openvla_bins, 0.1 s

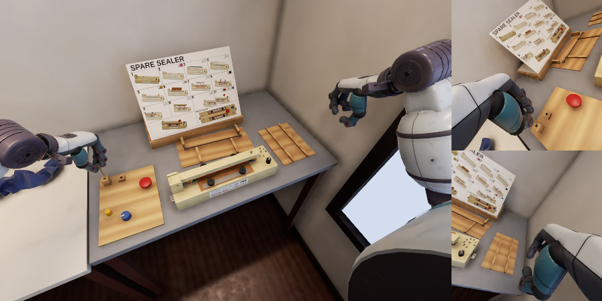R 351 -101 646, 1 66 75, -17 -74 65, 10, tips 24 37 133, 26 80 136, 9 55 92. L -424 46 684, -4 65 76, -14 75 -65, 3, tips 22 -45 153, 34 -68 154, 9 -70 154. Base. Head -24 48. Camera 1497, 0 -66 -75

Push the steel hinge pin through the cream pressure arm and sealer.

128 128 128 128 128 128 22 128 128 128 128 128 128 128 128 128 138 131 124 134 125 139 0 129 126 127 128 129 128 128 129 127 128 128 128 128 128
